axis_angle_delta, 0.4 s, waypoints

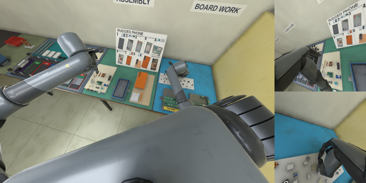R 455 -531 32, 0 1 -100, 20 -98 -1, 0, tips 17 35 107, 25 55 109, 6 44 68, -13 40 60. L 582 78 267, 0 0 -100, -100 0 0, 96, tips 17 13 122, 29 -106 123, 6 -107 125, -18 -107 121. Base. Camera 112 -22 676, 45 -16 -88, -34 -94 0

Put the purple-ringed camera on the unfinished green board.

right position: -8.1 3.7 0.8; rotation: -0.01 0.00 1.00 21.2; thumb: 0.1 0.4 -0.2; index: 0.0 -0.4 -0.2; middle: 0.0 0.1 -0.4; ring: 0.0 0.1 -0.2
left position: -0.1 0.0 0.1; rotation: -0.39 -0.90 0.18 0.1
base: 0.0 0.0 0.0
